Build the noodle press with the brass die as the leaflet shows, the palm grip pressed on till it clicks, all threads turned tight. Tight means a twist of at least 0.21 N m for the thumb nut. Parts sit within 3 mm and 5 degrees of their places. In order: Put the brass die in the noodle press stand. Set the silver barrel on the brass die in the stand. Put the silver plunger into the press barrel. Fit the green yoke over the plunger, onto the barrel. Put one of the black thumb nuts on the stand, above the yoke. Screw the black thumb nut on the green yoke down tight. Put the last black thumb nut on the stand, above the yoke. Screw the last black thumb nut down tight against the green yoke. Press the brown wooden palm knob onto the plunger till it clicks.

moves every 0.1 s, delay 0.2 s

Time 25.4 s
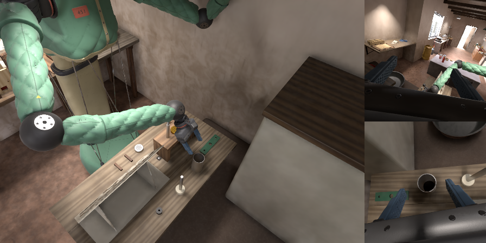C549 R529729407550581470448500415081e401639359 L571557509478507403402500522110e538663604

R503517498
R500508499
hold
hold
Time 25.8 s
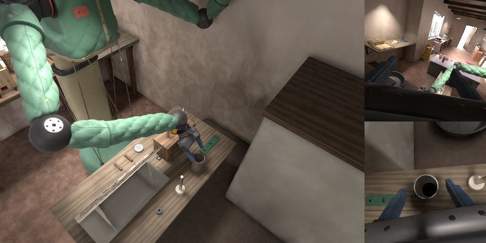C549 R533739405550581470449500414081e403645362 L571557509478507403402500522110e538663604

hold
R501506499
R504514498
R505519498
R505517497500499500500
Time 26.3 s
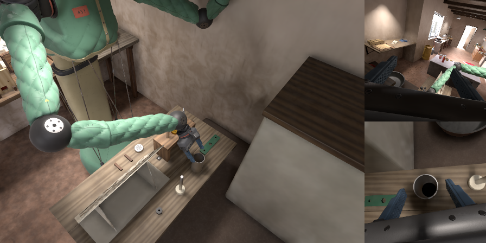C549 R533741405550581470449500414081e404646363 L571557509478507403402501522110e538663604

R504514497
R502511497e510506508
R500506499
hold
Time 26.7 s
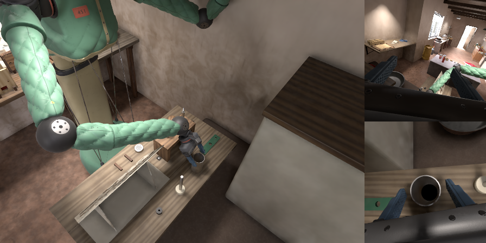C549 R535748404550581471449500414081e405650365 L571557509478507403402500522110e538663604

hold
hold
R498498500500500500460
R498498500500500500460
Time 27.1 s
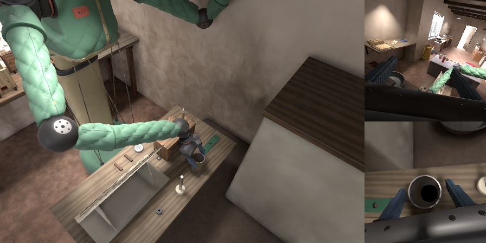C549 R536750404550581471449500414081e406651366 L571557509478507403402500522110e538663604

R499498500500500500460
R499499500500500500460
R499497500500500500490
R498490501500500500490
R498479501500500500490
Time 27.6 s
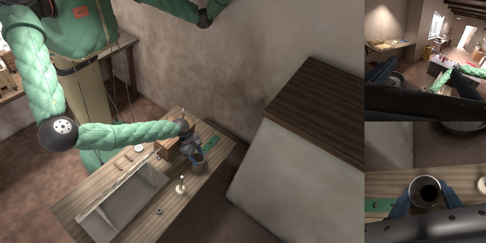C549 R536750404550581471449500414058e406651366 L571557509478507403402500522110e538663604

R496465503500501500500e502484495
R493452505500502500500e502479493
R491445508500503499500e501476492
R489444510500503500500e501477493
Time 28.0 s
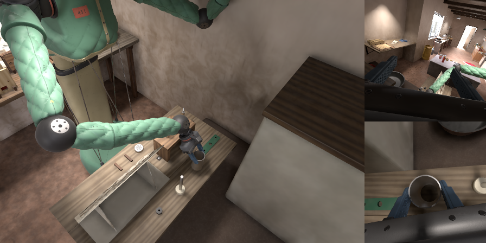C549 R535743404550582470449500414058e405647364 L571557509478507403402500522110e538663604

R488443511500503500500e501476493
R487445512500503500500e502476494
R483449517500503500500
R478453523500503500500
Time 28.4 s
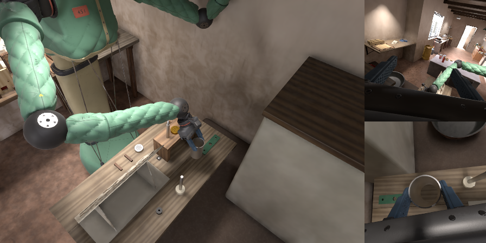C549 R531721408549581468446500416058e403636359 L571557509478507403402501522110e538663604

R470464531500504500500e504491500
R465477537500504500500e506499503
R462490540500503500500e507506505
R461499541500503500500e509510507
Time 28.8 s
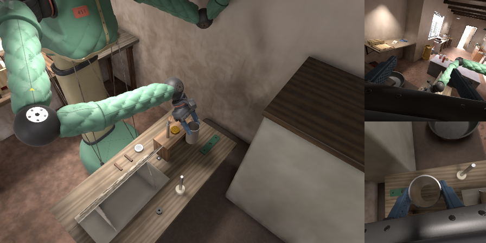C549 R523702418547581466442500419058e402629357 L571557509478507403402500522110e538663604

R462508540500503500500
R466514536500503500500
R474519528500502500500
R483519518500502500500e508517509
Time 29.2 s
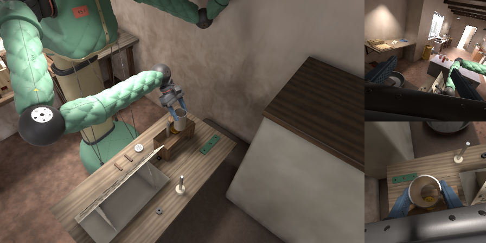C549 R508701435546581464438500421058e404632359 L571557509478507403402501522110e538662604

R493516507
R499512501
R500507498
R499501499
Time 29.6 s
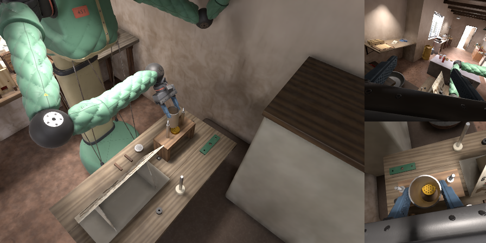C549 R501709443545581462436500423058e407639362 L571557509478507403402500522110e539663603

hold
hold
hold
R504501496
R509504492
